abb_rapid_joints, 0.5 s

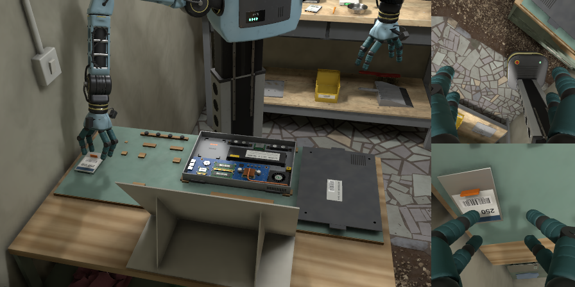R joints 11 116 -79 102 87 -5 -40, 243 -649 76, 27 -24 -93, 71 71 2, 54, tips 18 -35 131, 19 35 131, -19 36 131, -19 -36 131. L joints 97 71 -87 121 -84 97 -39, 415 268 289, 0 0 -100, 0 -100 0, 112, tips 19 66 131, 19 -66 131, -19 -66 131, -19 66 131. Torso joints 808. Base. Camera 1407 -665 925, -75 27 -60, 36 93 -3
T_ROB_R: MoveAbsJ [10.9,115.6,-78.8,101.6,87.0,-5.1,-40.2], vmax, fine, tool0;
T_ROB_R: g_MoveTo 54.5;
T_ROB_R: Set_thumb [18.5,-35.4,131.0];
T_ROB_R: Set_index [18.6,35.3,131.3];
T_ROB_R: Set_middle [-18.6,36.1,131.2];
T_ROB_R: Set_ring [-18.6,-35.7,131.5];
T_ROB_L: MoveAbsJ [96.9,70.7,-87.0,121.3,-83.7,96.6,-38.9], vmax, fine, tool0;
T_ROB_L: g_MoveTo 111.7;
T_ROB_L: Set_thumb [18.6,66.1,131.0];
T_ROB_L: Set_index [18.6,-66.1,131.1];
T_ROB_L: Set_middle [-18.6,-66.1,131.1];
T_ROB_L: Set_ring [-18.6,66.1,131.0];
Set_torso [808.2];
Set_base [0.0,0.0,0.0];

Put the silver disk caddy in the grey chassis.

T_ROB_R: MoveAbsJ [42.7,111.4,-102.7,89.9,123.5,-13.0,-96.9], vmax, fine, tool0;
T_ROB_R: Set_middle [-18.6,36.3,131.2];
T_ROB_R: Set_ring [-18.6,-35.4,131.5];
T_ROB_L: MoveAbsJ [96.8,70.6,-87.1,121.2,-83.8,96.5,-39.0], vmax, fine, tool0;
